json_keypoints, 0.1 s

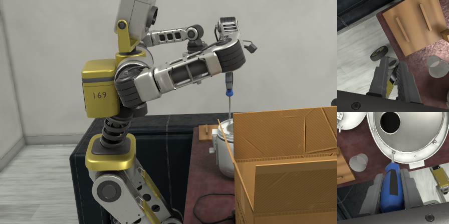R 378 41 322, 0 3 -100, -17 -98 -3, 24. L 290 390 243, -1 0 -100, 69 -73 0, 15. Base. Camera 128 -1618 817, 1 94 -33, 100 -4 -7
{"right": {"points": [377.1, 37.0, 441.6, 381.3, 62.4, 322.3, 373.8, 19.1, 321.0]}, "left": {"points": [291.0, 390.3, 363.0, 302.0, 377.7, 243.0, 278.3, 402.8, 243.1]}, "base": [0.0, 0.0, 0.000]}

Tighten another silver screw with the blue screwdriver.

{"right": {"points": [381.6, 53.7, 436.6, 382.2, 59.1, 316.3, 377.5, 39.6, 317.0]}, "left": {"points": [291.2, 390.7, 362.9, 302.2, 378.0, 242.8, 278.4, 403.0, 243.0]}}
